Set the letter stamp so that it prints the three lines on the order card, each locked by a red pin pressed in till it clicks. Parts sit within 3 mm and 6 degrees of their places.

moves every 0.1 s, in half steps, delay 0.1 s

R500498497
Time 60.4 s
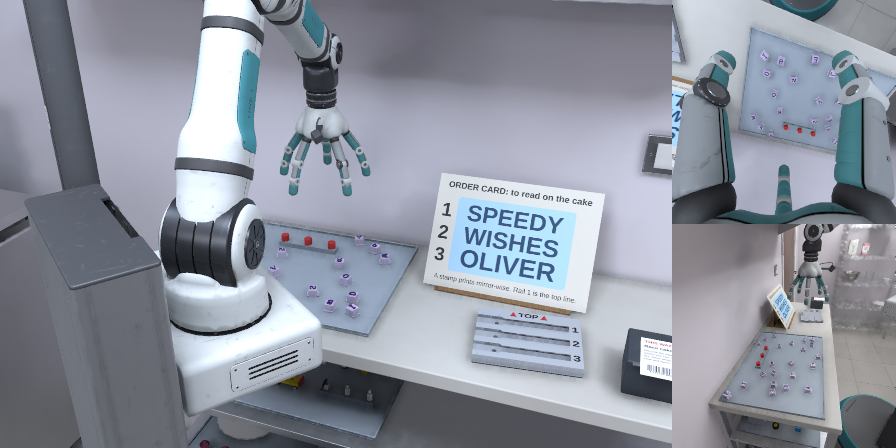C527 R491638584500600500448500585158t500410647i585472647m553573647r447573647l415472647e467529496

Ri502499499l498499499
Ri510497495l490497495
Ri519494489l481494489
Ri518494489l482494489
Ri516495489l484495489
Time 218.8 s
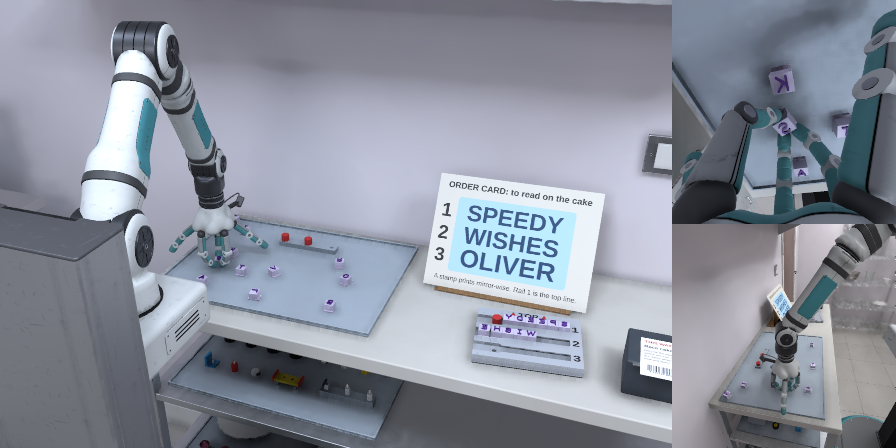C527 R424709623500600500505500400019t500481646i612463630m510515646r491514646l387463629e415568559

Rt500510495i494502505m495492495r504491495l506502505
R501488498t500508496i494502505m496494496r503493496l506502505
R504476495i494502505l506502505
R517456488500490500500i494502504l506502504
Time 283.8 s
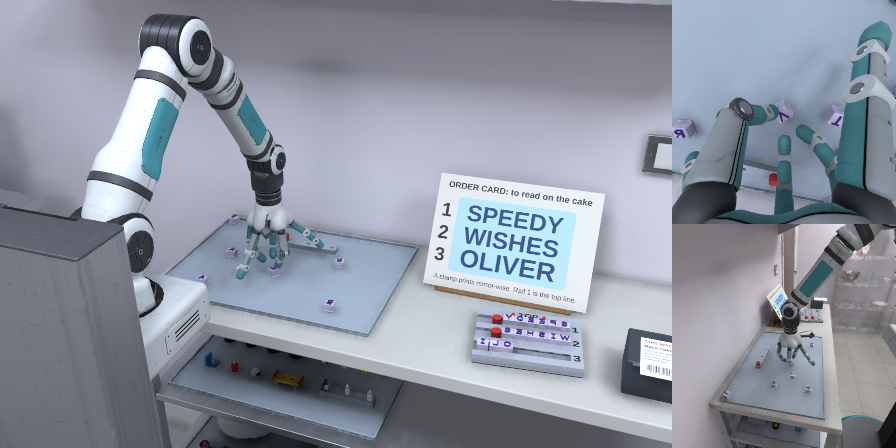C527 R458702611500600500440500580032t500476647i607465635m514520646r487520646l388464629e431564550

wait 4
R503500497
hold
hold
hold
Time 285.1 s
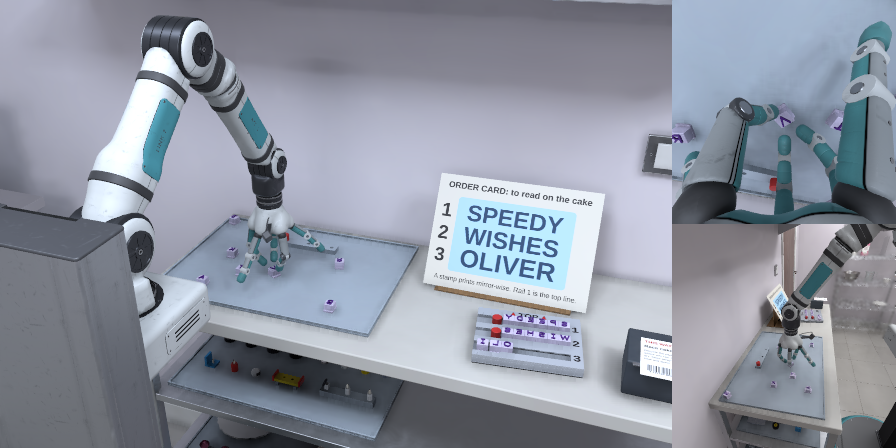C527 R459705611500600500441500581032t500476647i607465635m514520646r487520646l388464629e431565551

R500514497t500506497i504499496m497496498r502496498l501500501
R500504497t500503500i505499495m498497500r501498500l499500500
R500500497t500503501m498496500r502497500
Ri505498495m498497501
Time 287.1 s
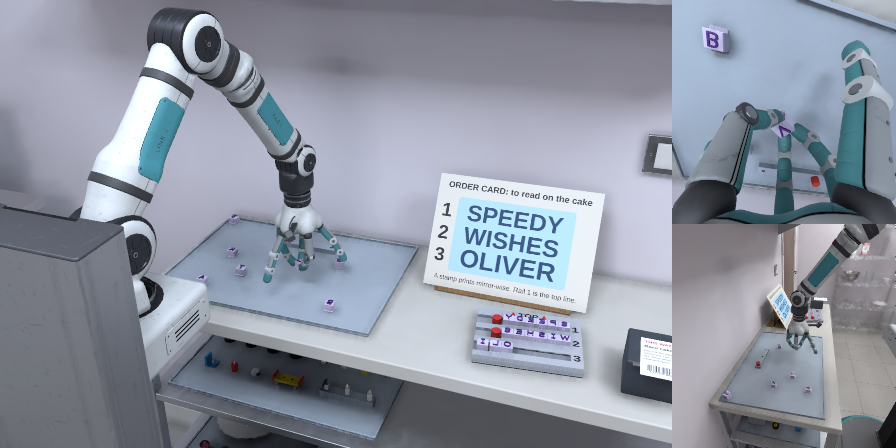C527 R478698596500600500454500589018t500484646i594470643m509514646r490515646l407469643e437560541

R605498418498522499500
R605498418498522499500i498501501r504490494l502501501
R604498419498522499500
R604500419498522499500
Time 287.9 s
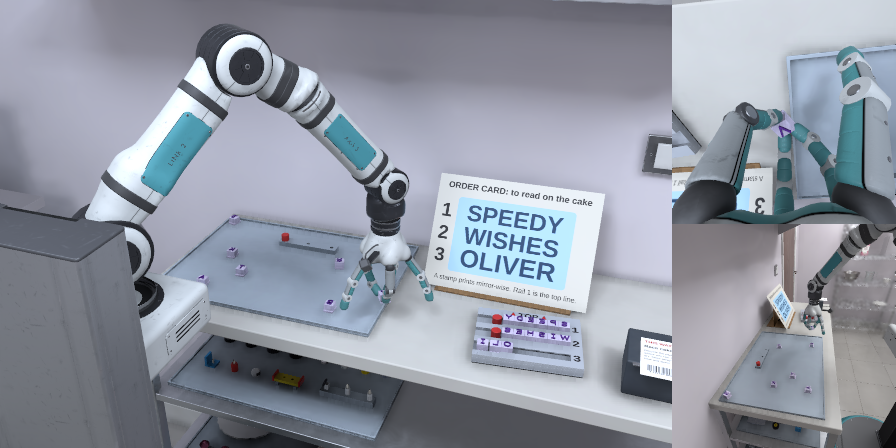C527 R524698562499600500486500599018t500483646i590471645m510514646r490515645l411471645e458565526

R600498421501522498500
R595498427500522497500
R585498433498522499500
R572498443498522499500r503489495l500501500
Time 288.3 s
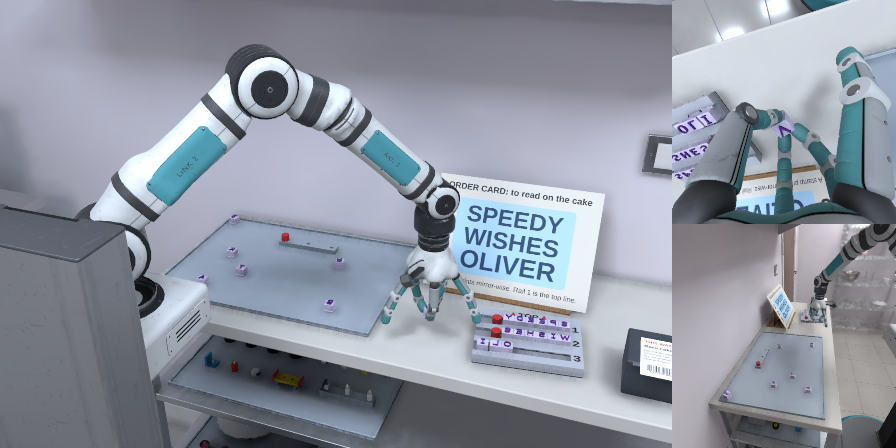C527 R546698546499600500503500600018t500483646i589471645m510514646r490515645l411470645e469572519

R560500451500522497500
R545504464500522497500
R531512474498520499500
R518520484500516500500
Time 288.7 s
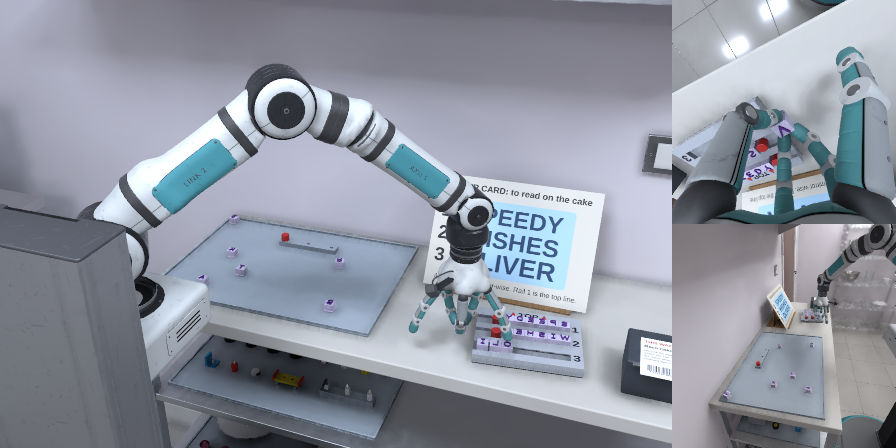C527 R558699536500600500519500598018t500483646i589471645m509514646r490514646l411471645e476578515

R508526491500510500500m497488493
R501520496
R498508499500502497500
hold
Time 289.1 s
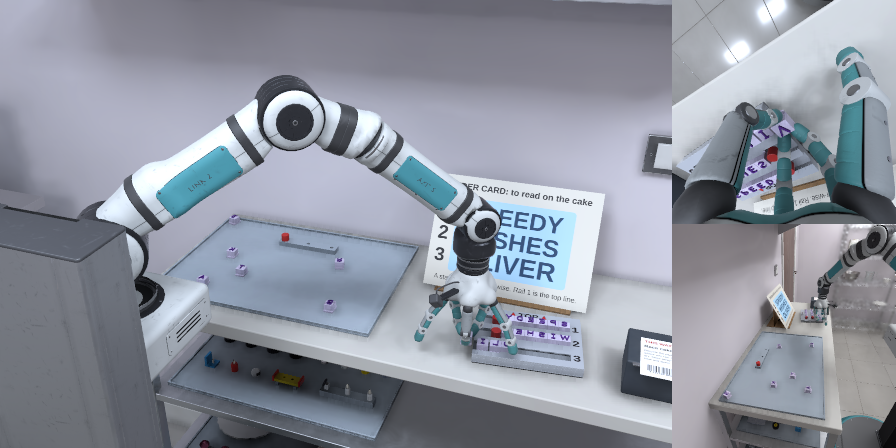C527 R560704534499600500525500597018t500483646i589471645m510514646r490514646l411471645e479583514

R497500500
hold
hold
hold
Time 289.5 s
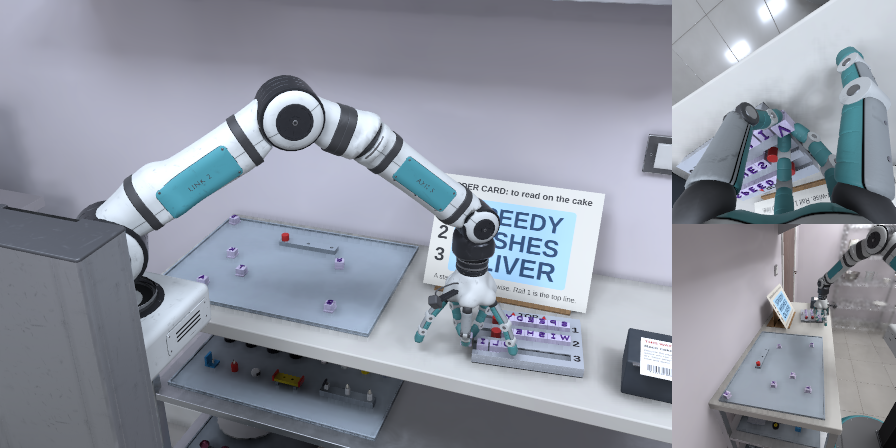C527 R560704535500600500526500597018t500483646i589471645m510514646r490514646l411471645e479583514

hold
hold
R496496499
Rm498488494r502489494
R496496499
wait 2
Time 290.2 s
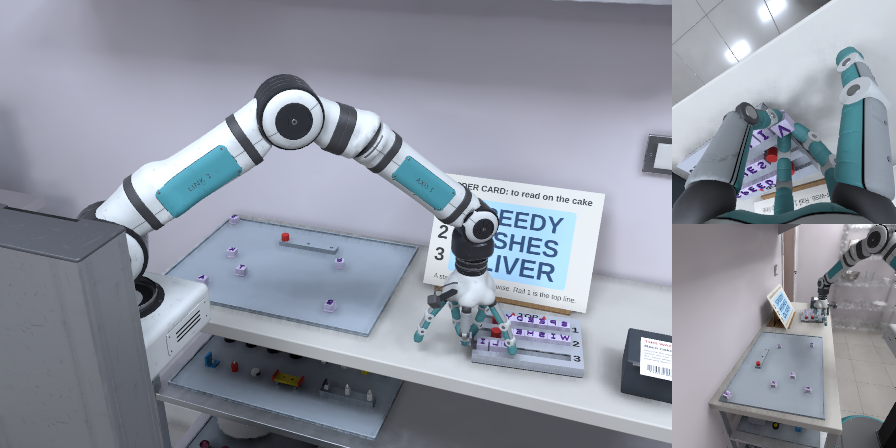C527 R560704535500600500525500597018t500483646i589471645m510514646r490514645l411471645e479582514

R507498498498502496500
R518498494499502492500
R525498492
R526498490500500497500
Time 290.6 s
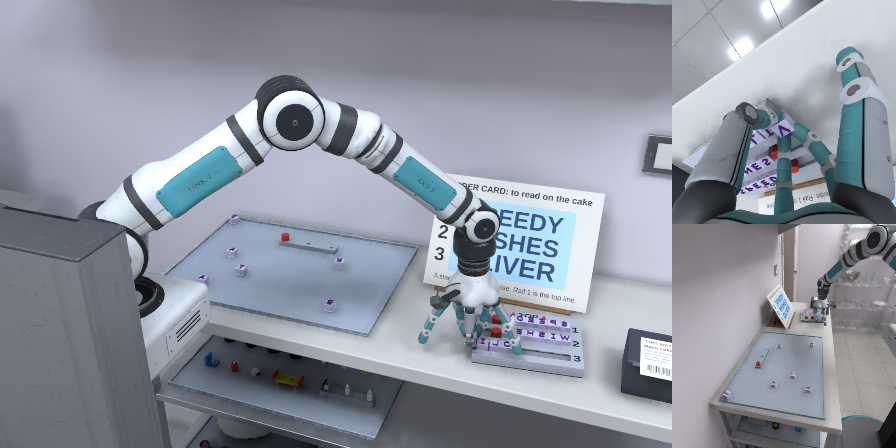C527 R563704534504600499526500596018t500483646i589471645m510514646r490514645l411471645e479583514

R528498491
R526498493t500510495m498491496r502492496
R511502496500500503500t500503499m499497499r501497499
R496504499501500506500t500499500m500501500r500501500
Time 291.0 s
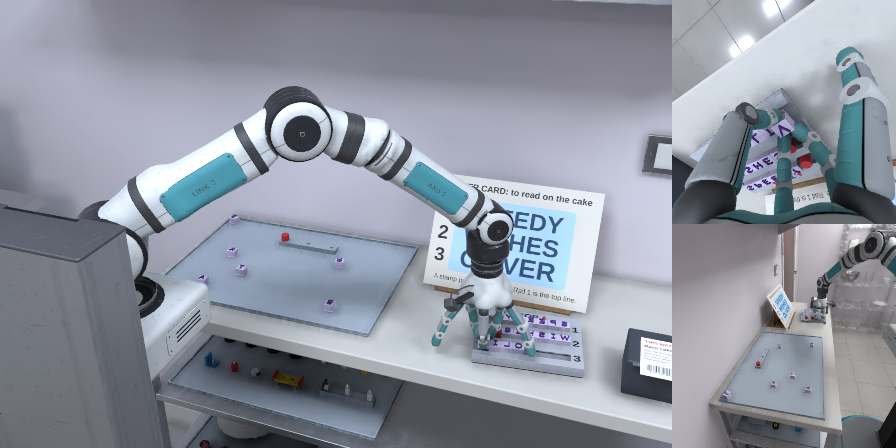C527 R569704533504600499526500596018t500483646i589471645m510514646r490514645l411471645e482587514

R491504498502500504500r499501500
R495500496502500504500t500500499m501501500
Rt500500499r499501500
Rt500497500m503502500r498502500
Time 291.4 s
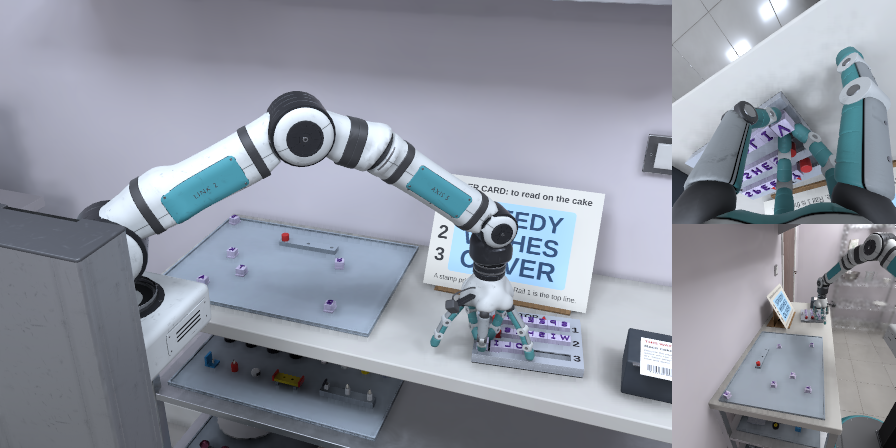C527 R568705532500600500526500596022t500481646i589471645m510515646r490516646l411471645e483589513

Rt500496500m503503500r497503500
Ri503499499r498502500l497499499
Ri512496493l488496493
Rt500499500i513496492m501501500r499501501l487495492
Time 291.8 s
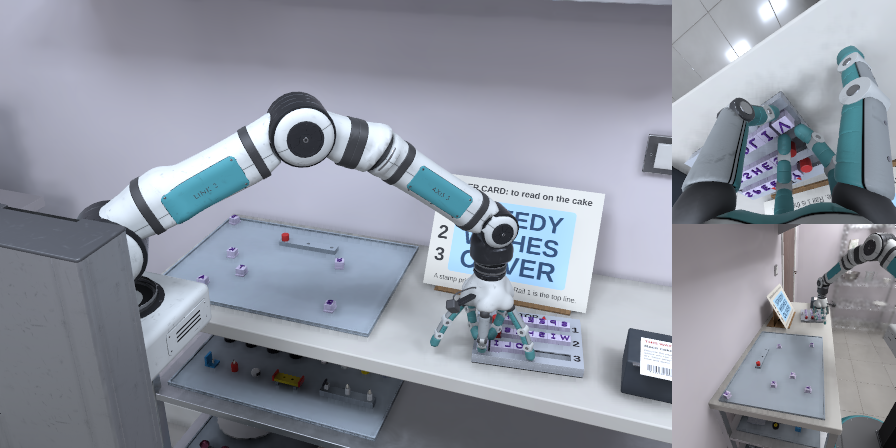C527 R568705532500600500526500596029t500477646i591471645m513518646r487518646l409471644e483589513

Ri513496492m501501500l487496492
R496488499i512496491l489496492
R492476504500498500500i510496492l490497492
R478456518498488499500
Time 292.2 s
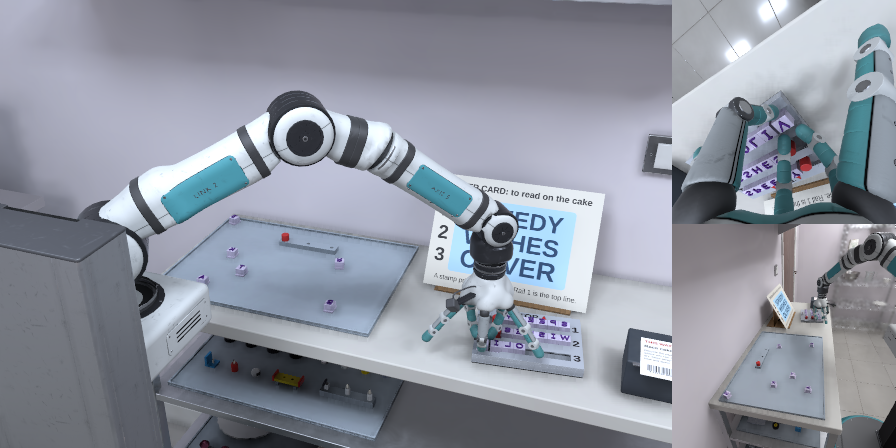C527 R568704532500600500526500597031t500476646i607465634m514519646r487519646l393465634e483589513

R461444535498478499500
R437450559497466497500i502500498l498499498
R416472579496454499500i501500499
R404488590494450501500
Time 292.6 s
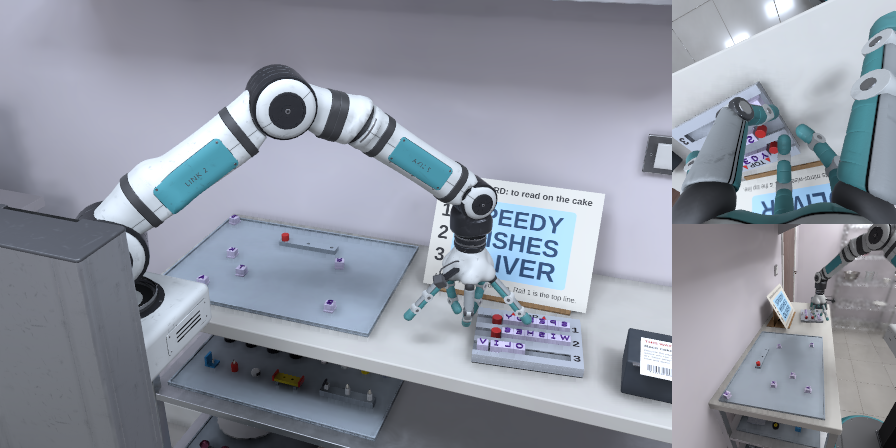C527 R558695542502600498506502600031t500476646i612464630m514519646r486519646l388464630e476579517

R403494591494450501500
R401496590494450501500
R400498592494450501500
R400498592494450501500
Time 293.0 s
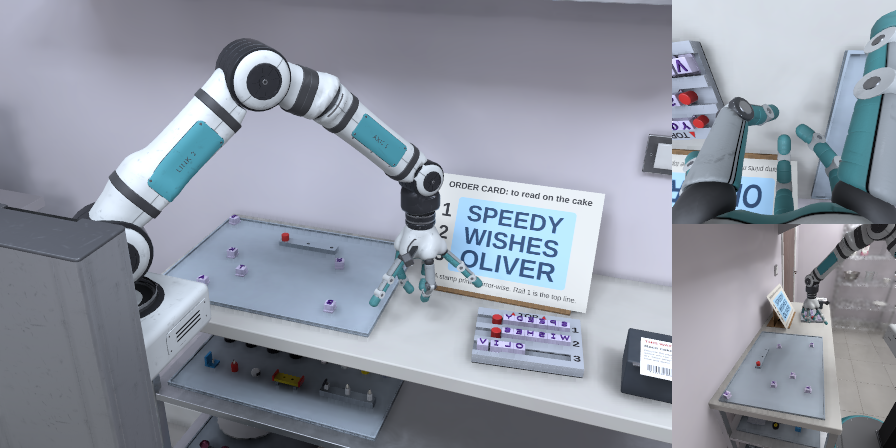C527 R537694562503600494469506595031t500476646i612464630m514519646r486519646l387463629e465571526

R402498593496450502500
R402498593495448503500
R402498593495450503500
R402498593495450503500
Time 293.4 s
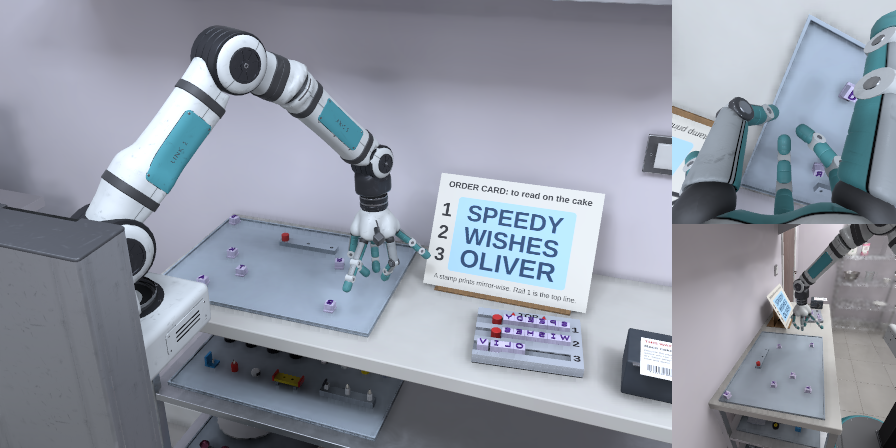C527 R516694583505600491435510576031t500476646i612464630m514519646r486519646l387463629e454567535

R403498591493450502500
R403498591492450504500
R403498591493450505500
R403498591493450505500
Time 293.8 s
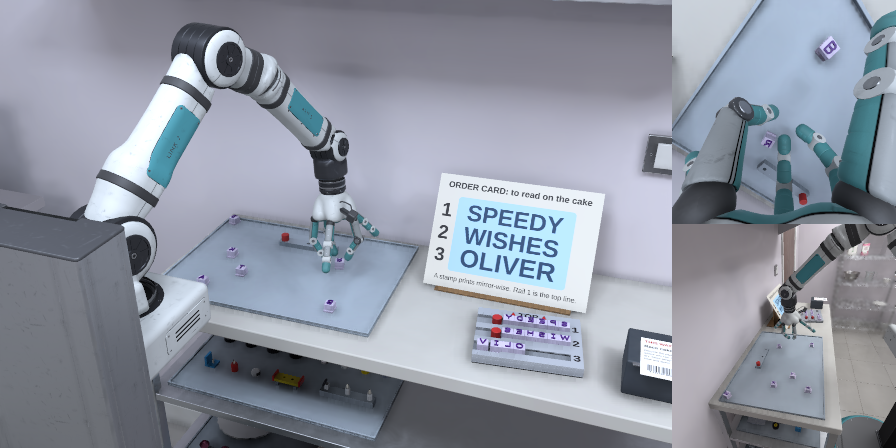C527 R495694603507599487412512546031t500476646i612464630m514519646r486519646l387463629e445567545

R403500591493450505500
R405498593493450505500
R404498590492452507500
R404498590492452507500
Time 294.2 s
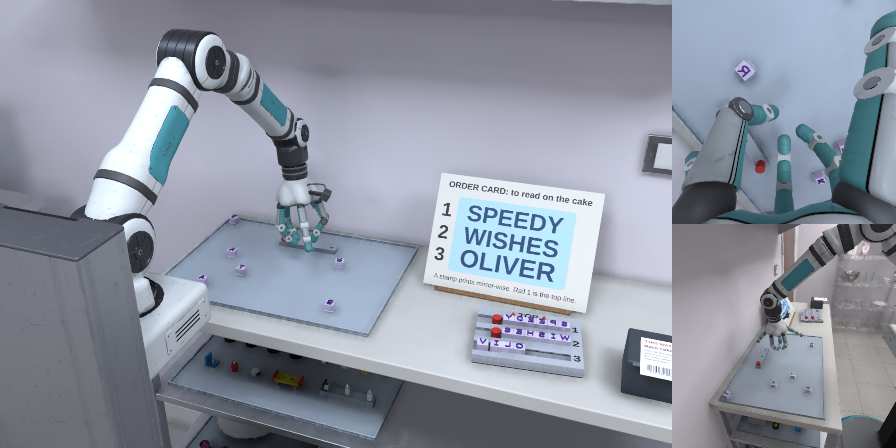C527 R474694623509598484401510509031t500476646i612464630m514519646r486519646l387463629e435571556

R407500589494450508500
R411498585492450509500
R417498577491452508500
R429498566491452508500
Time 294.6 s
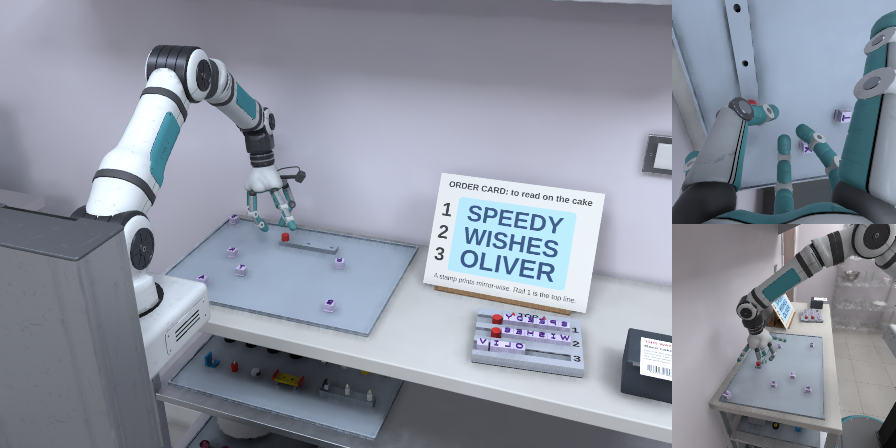C527 R454694642510598481404504472031t500476646i612464630m514519646r486519646l387463629e426580567

R442500556492452509500
R456502542492452509500
R469506529492454509500
R482514516495466506500
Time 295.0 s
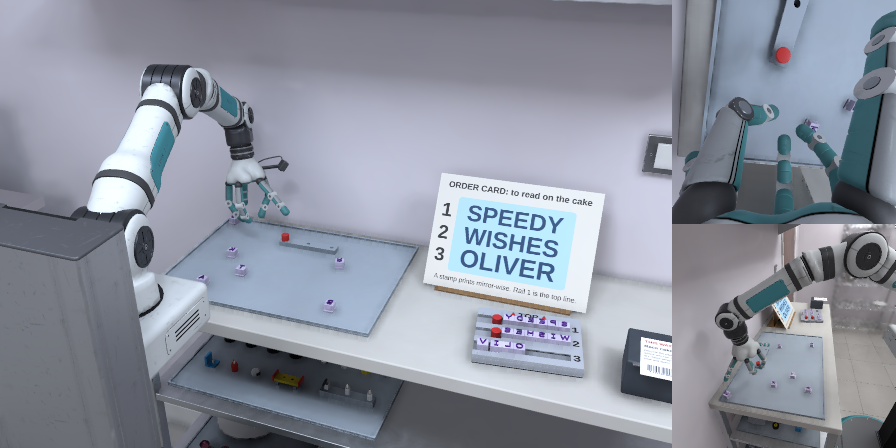C527 R442694654512597478420496440031t500476646i612464630m514519646r486519646l387463629e420591575

R491520508496478505500
R496516502499488502500
R500508500
R503500497500500500500
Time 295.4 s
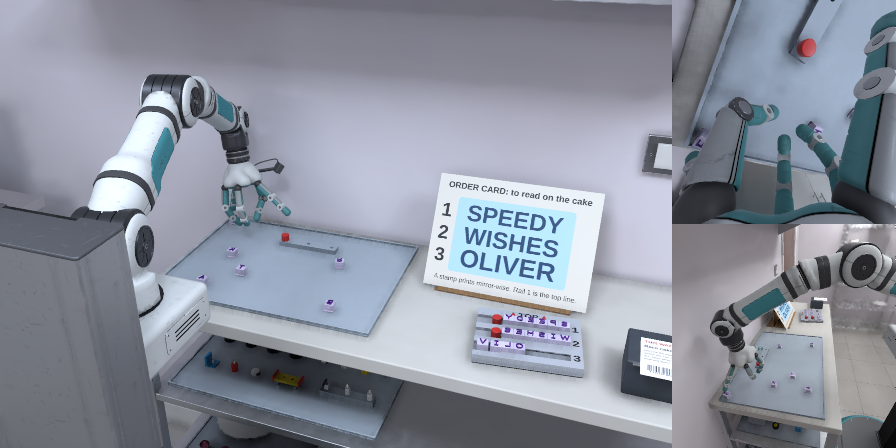C527 R440698656512597477431492428031t500476646i612464630m514519646r486519646l387463629e419596577

R503498497
hold
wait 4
R504498495
hold
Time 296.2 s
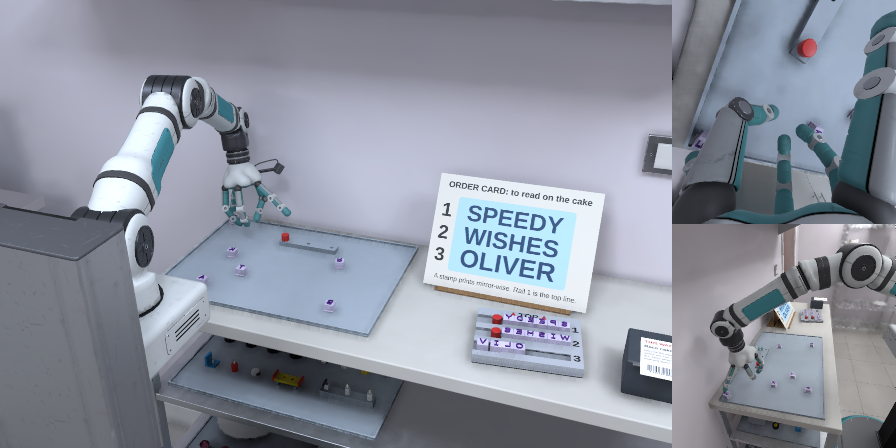C527 R440698656512597477430492429031t500476646i612464630m514519646r486519646l387463629e419597577

R504498495
hold
hold
R501502498
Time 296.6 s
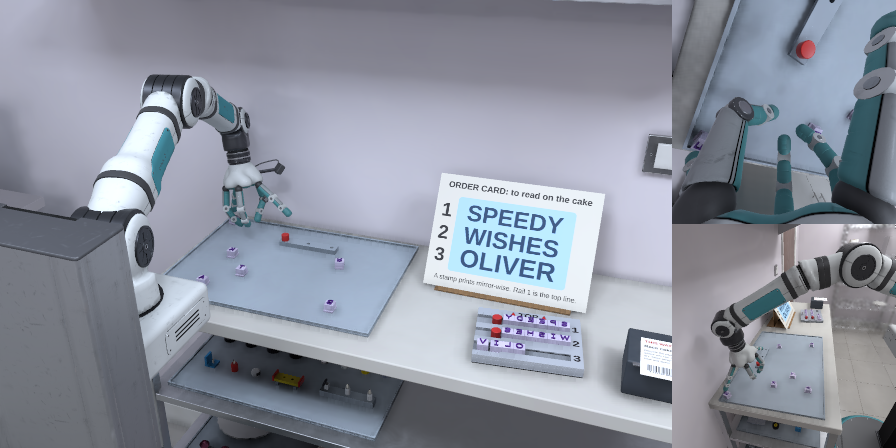C527 R440698655512597477430492429031t500476646i612464630m514519646r486519646l387463629e419596577

R501506498
R501514496
R501518496
R503514497
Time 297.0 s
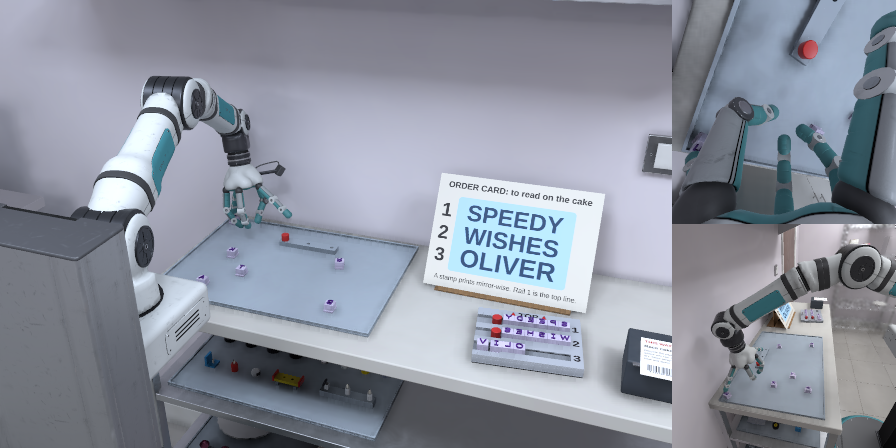C527 R440700656512597477430492429031t500476646i612464630m514519646r486519646l387463629e419597578

R503506497
R500502490
R501500483
R501498473
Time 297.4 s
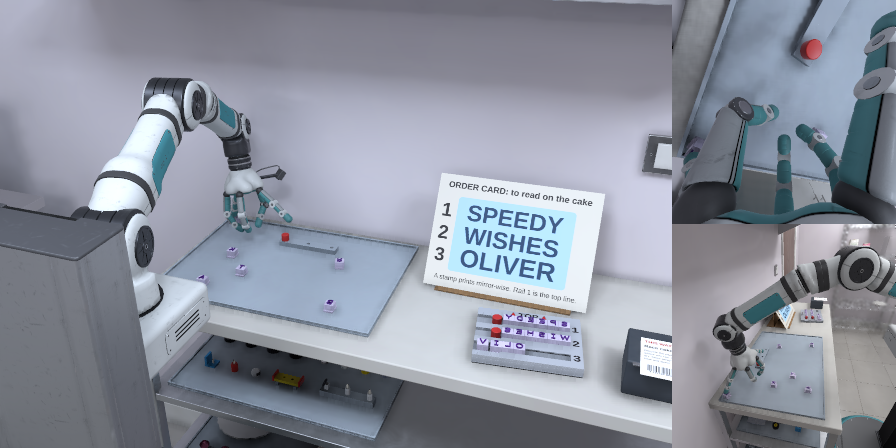C527 R441702655512597477430492429031t500476646i612464630m514519646r486519646l386463628e419597578

R503498464l502501502
R503498461
R503498461l503501503
R502498463
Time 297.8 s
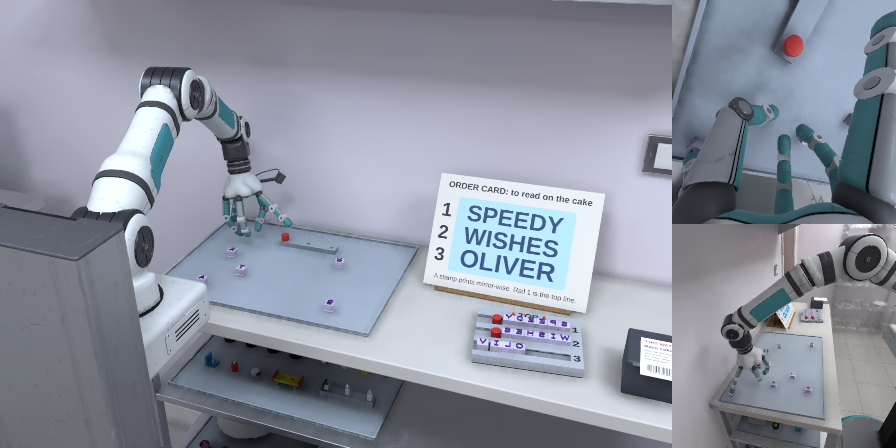C527 R441702649512597478430492429031t500476646i612464630m514519646r486519646l386463628e419591575

R503500464l502501503
R504500470
R502498478
R500492487l501501501
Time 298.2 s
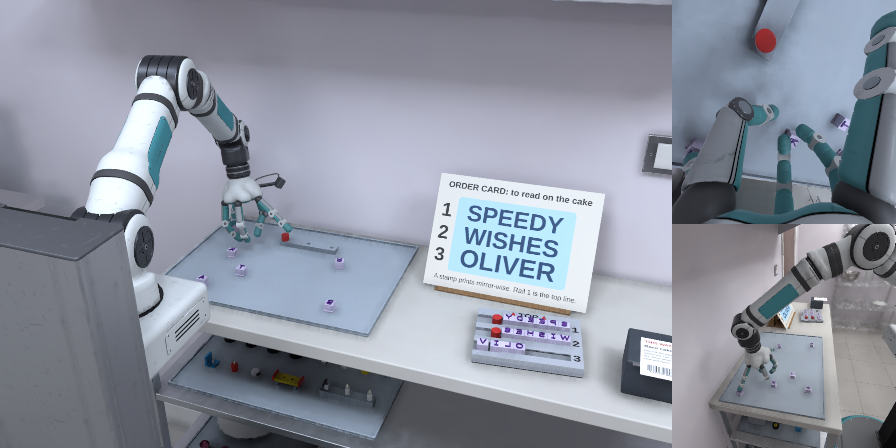C527 R441702642512597478430492429031t500476646i612464630m514519646r486519646l386463628e419585572

R501484493l501501501
R503480497l499500499
R501482498
R501488498
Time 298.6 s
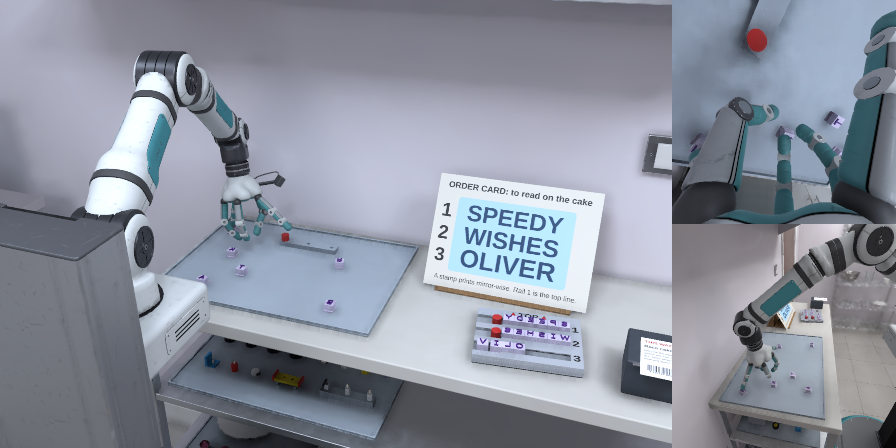C527 R441700640512597477430492429031t500476646i612464630m514519646r486519646l390465632e419583570

Rl497499497
hold
hold
R497498503502498501500
R491498514503496503500
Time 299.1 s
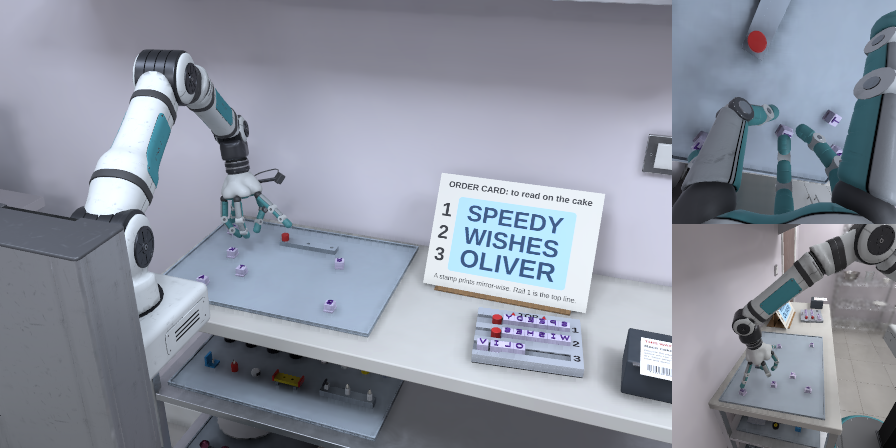C527 R441699641512597477430492429031t500476646i612464630m514519646r486519646l389464631e419583570

R480498535508494506500
R468498556511490509500
R459498570517488511500
R458498571518486512500
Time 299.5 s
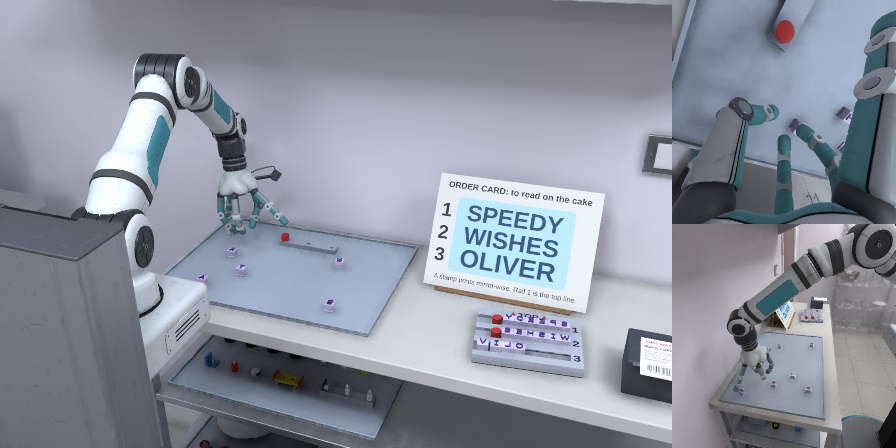C527 R437699648509598482434493425031t500476646i612464630m514519646r486519646l389464631e418586572

R464500564518484512500
R471506549518486509500
R482512532515490507500
R492516517511494506500
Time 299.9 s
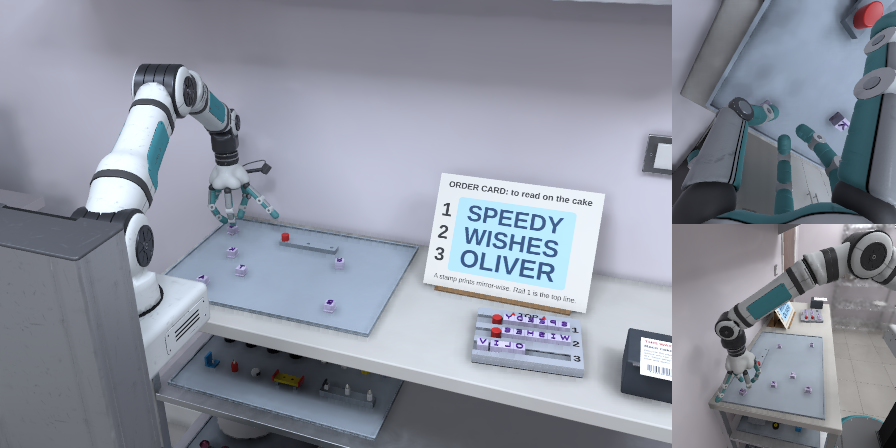C527 R429700663503600495443498418031t500476646i612464630m514519646r486519646l389464631e416591575

R498512506
R500506500
hold
hold
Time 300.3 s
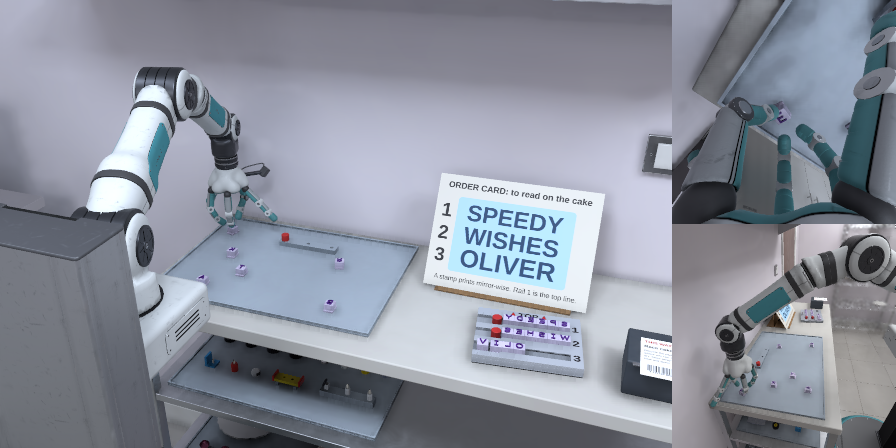C527 R427702666500600500445500416031t500476646i612464630m514519646r486519646l389464631e416592576

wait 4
R501498498
R500498500500504500500
R499502502500508500500
R499508502502508501500
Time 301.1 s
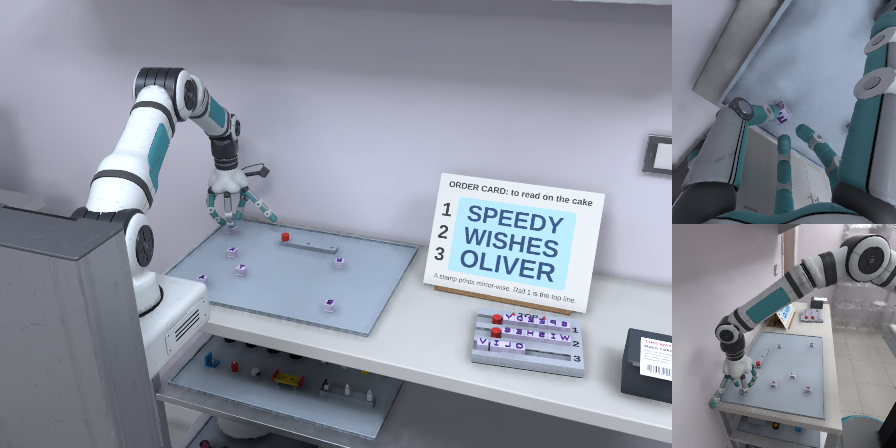C527 R427703666500600500444500417031t500476646i612464630m514519646r486519646l389464631e416592576

R500516500502506501500
R501522498500504500500
R501524498t500501500m499499500r501499500l498499498
R501518498t500502499r501498499
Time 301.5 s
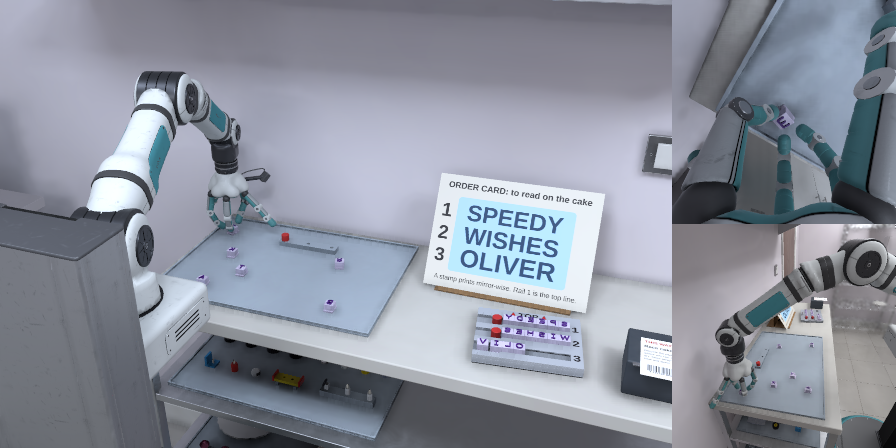C527 R427706666500600500440500420031t500476646i612464630m514519646r486519646l389464631e416595577

R503508497t500505498i497501503m497496498r503496498l501500500
R503500497t500502500i500500499m499498500r501498500l499500499
Rt500502501m498497501r502498501
R500498497t500502501r501498501
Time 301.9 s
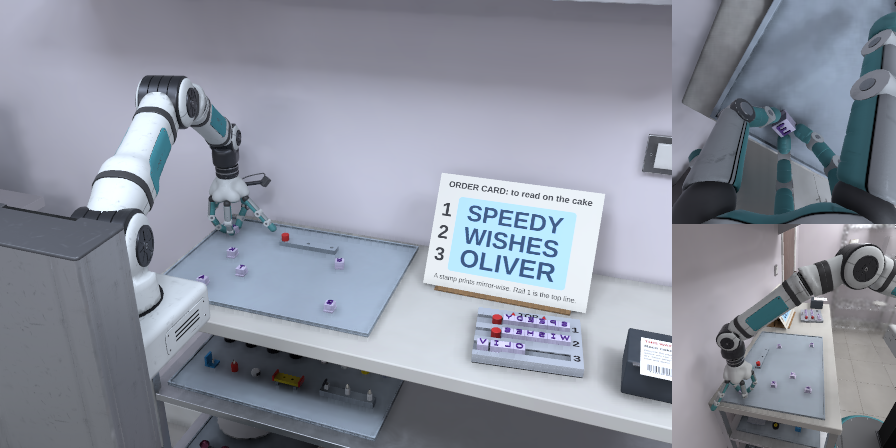C527 R427709667500600500440500420024t500480645i612464630m512516645r488516645l391465632e416597578

Rt500503501m497497501r502497501l497499497
Rt500504501m497496500r502496500
Rt500503498m498497498r502497498
Rt500508495i501499499m495493495r504494495l501500500
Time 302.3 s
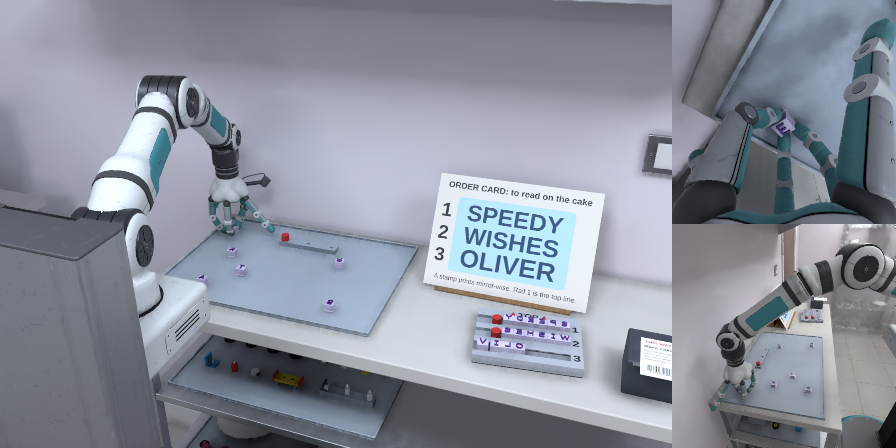C527 R427709667500600500440500420021t500481647i609465633m511515648r489515647l390464632e416597578

Rt500512492i498501502m494491493r506491493l504501503
R503488497t500512493i495501504m494491494l506502505
R504474495500502500500t500513493i495502504m494490494r506490495l504501503
R513456484500508500500i495502504r506490494l503501502
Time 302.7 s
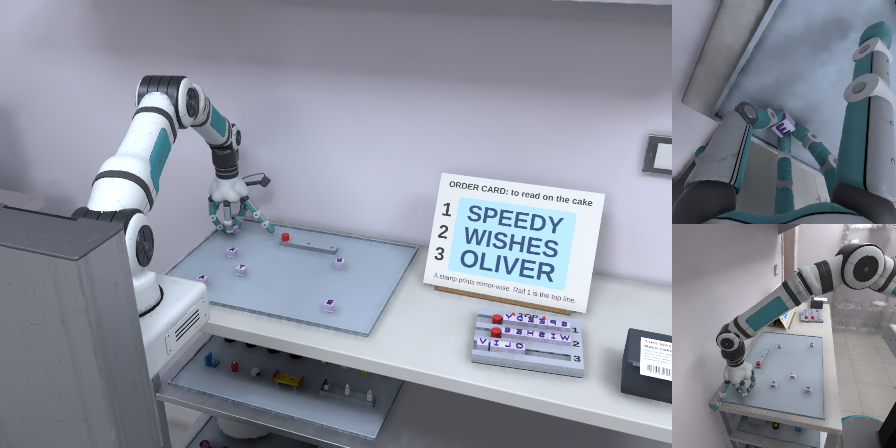C527 R427709667500600500440500420018t500483646i606465635m510514646r491514646l396467637e416596578

R528444469500518500500i496501503
R554452446502530501500i497501502
R575470427500542500500
R589486412500548500500
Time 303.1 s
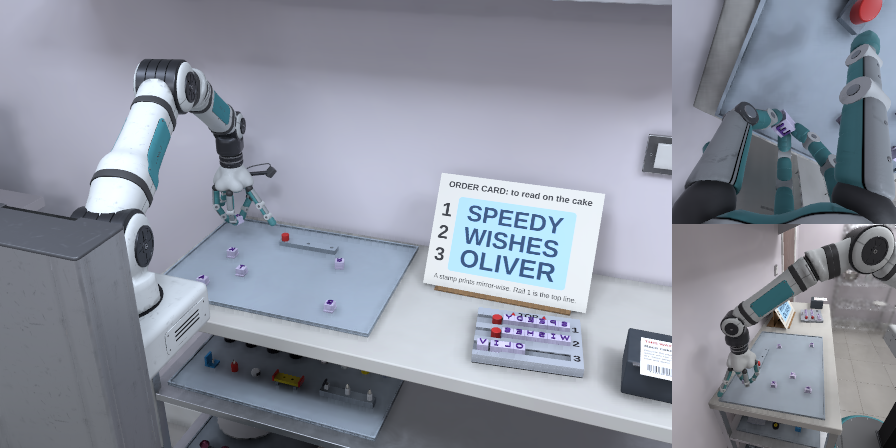C527 R433699660500600500430500428018t500483646i601467639m510514646r491514646l403469642e419586572

R592494405500550500500i498501502m495489494l497499498
R595498402500550500500i497501502
R595498405498548499500
R595498405497548500500
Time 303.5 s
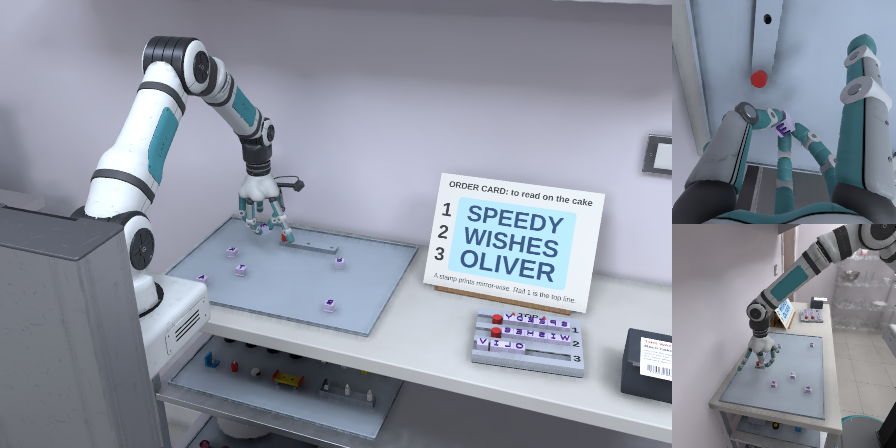C527 R453698641500600501409500458018t500483646i598468641m510514646r491514646l403469642e428574562

R594498403497550500500
R595500402500550500500i499500500r505489494
R596498403500550500500
R595498405498550499500i498501501r504489494
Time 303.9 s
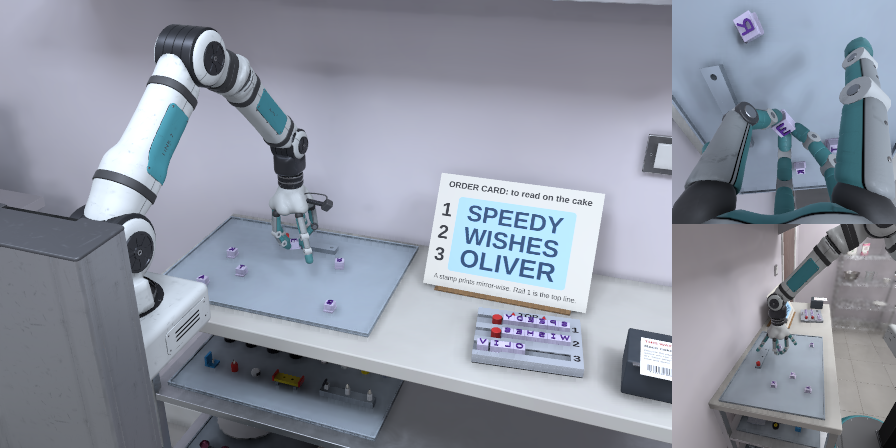C527 R473698621499600500400499494018t500483646i596469642m510514646r491514646l402468641e437568552

R595498405498550499500i497501502
R595498405498548499500
R594498403498548499500
R594500403498550499500
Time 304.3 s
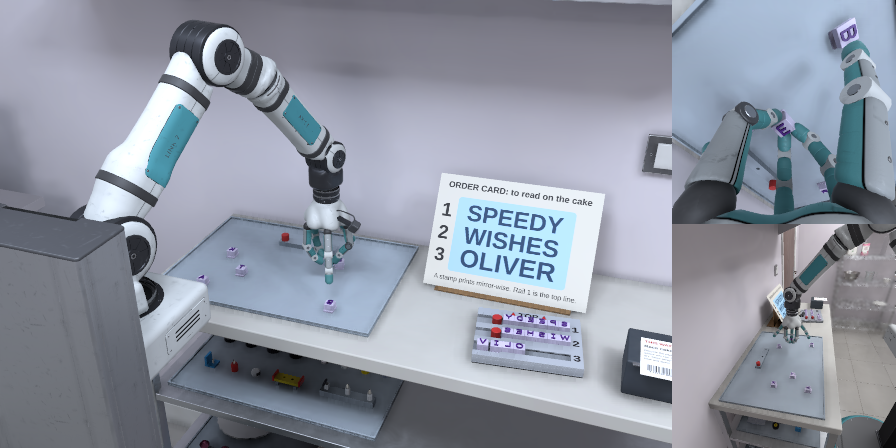C527 R494697600500600501405499531018t500483646i594470643m510514646r491514646l402468641e446566543

R594498406498550499500
R594498406500550500500
R592500405500550500500
R594500403498550499500
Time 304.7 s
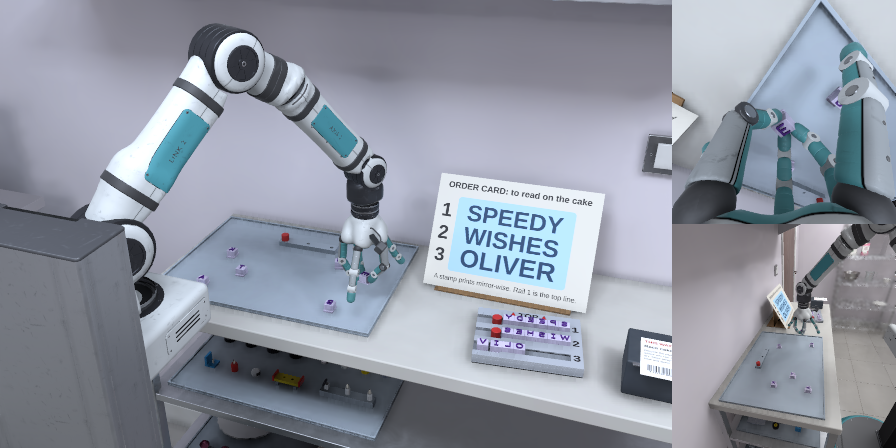C527 R514698580499600501423499564018t500483646i593470644m510514646r491514646l402468641e455566534

R594498403498548499500
R592498405498548499500
R590498408498550499500i501500499m496489494
R586498413498550499500
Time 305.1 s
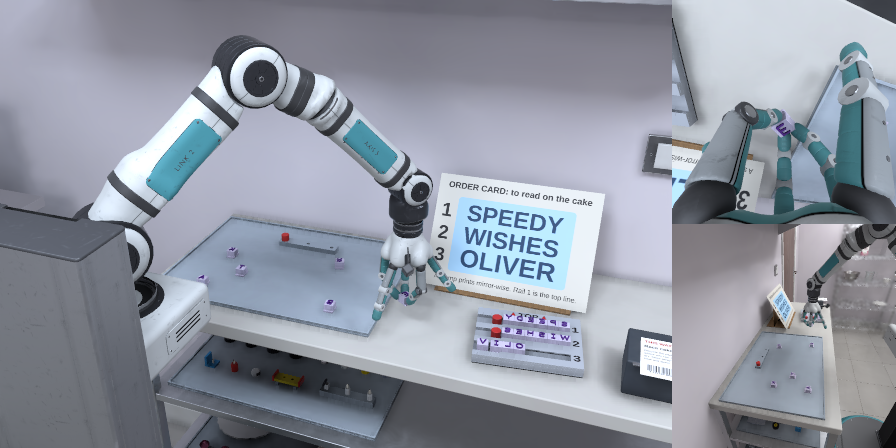C527 R535698559499600500452499588018t500483646i593470644m510514646r491514646l402468641e465570525

R579498418498550499500i500500499r504489494
R567498430498550499500i498501501
R555498442500550497500t500513493i497501501
R541504456500548497500i496501502
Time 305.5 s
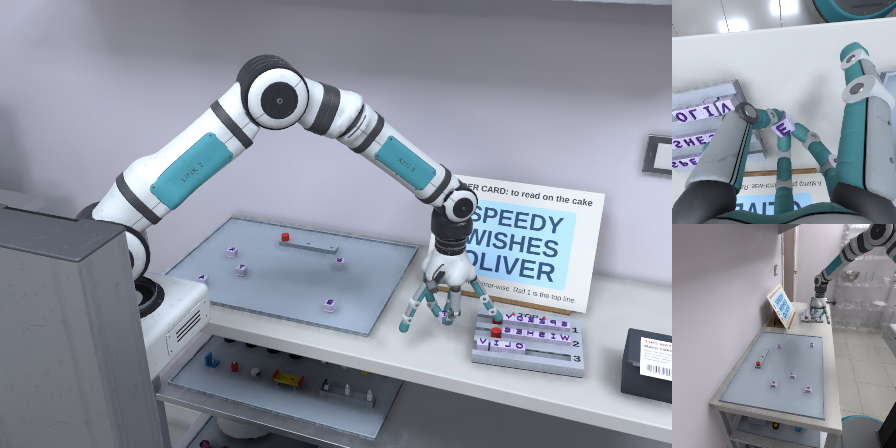C527 R552698542499600500488500599018t500483646i593470644m510514646r491514646l402468641e473576517

R528512469500544500500
R516520480500534500500
R509524489500524497500
R501520496500512497500
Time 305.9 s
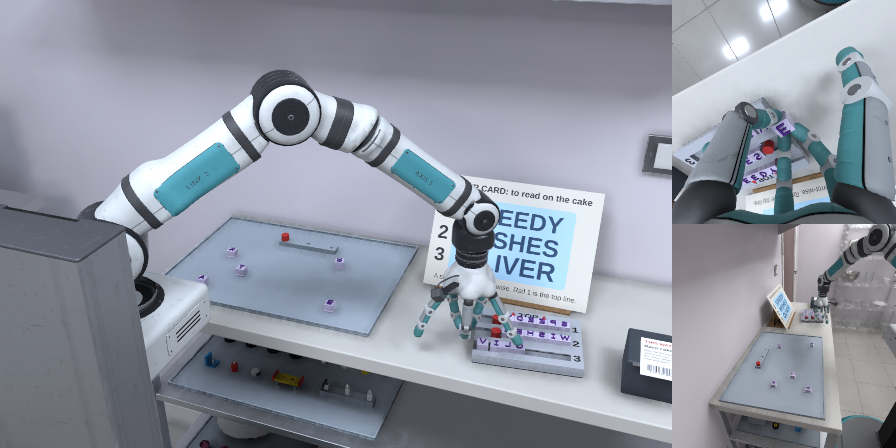C527 R560701535499600500520500598018t500483646i589471645m510514646r491514646l402468641e478581514

R498510499
R498502499500500500500
Rm497488494r503488494
hold
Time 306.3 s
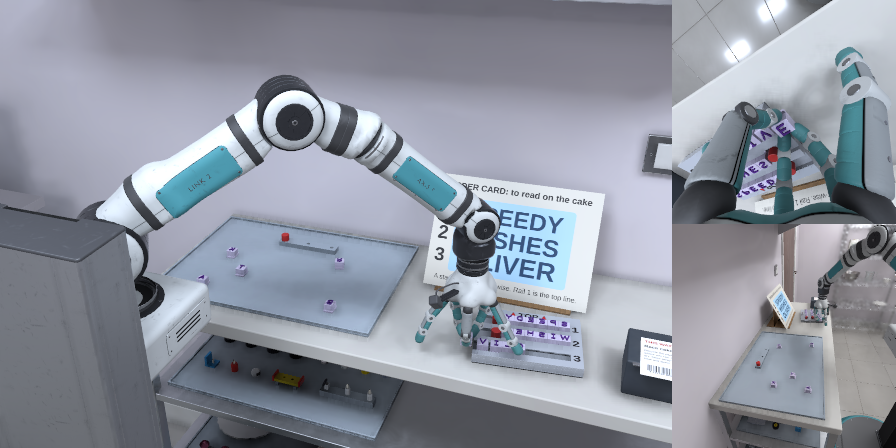C527 R560704534500600500525500597018t500483646i589471645m510514646r491514646l402468641e479583514

hold
hold
R496498499
R493498502
hold
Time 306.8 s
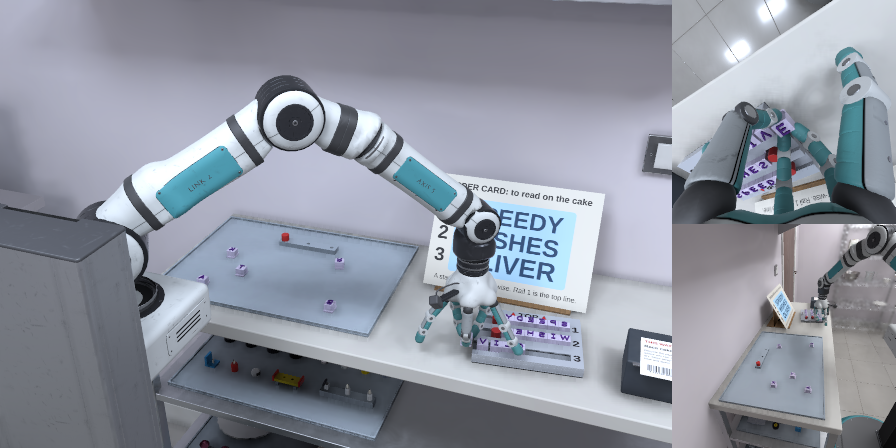C527 R560704534500600500525500597018t500482646i589471645m510513646r490513646l402468641e479583514

hold
hold
R497496497
hold
hold
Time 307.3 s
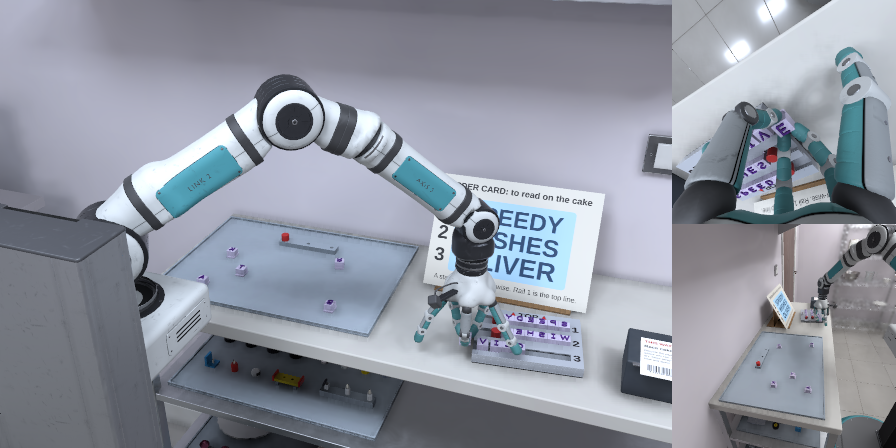C527 R560704534500600500525500597018t500482646i589471645m510513646r490513646l402468641e479583514

hold
hold
R508498496500502497500
R521498494500504497500
R528498491500504497500
